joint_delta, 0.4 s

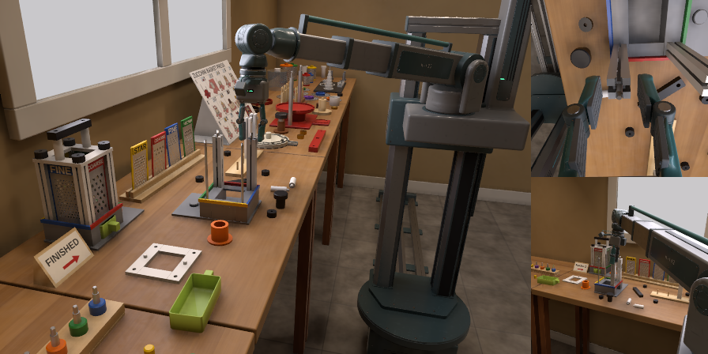R joints 48 99 129 129 5 -95 -49, 547 -527 200, 10 1 -99, 2 -100 -1, 34. Torso joints 690. Base. Camera 1564 -239 508, -90 -22 -37, -24 97 2

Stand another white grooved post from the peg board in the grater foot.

R505535502502501464498503
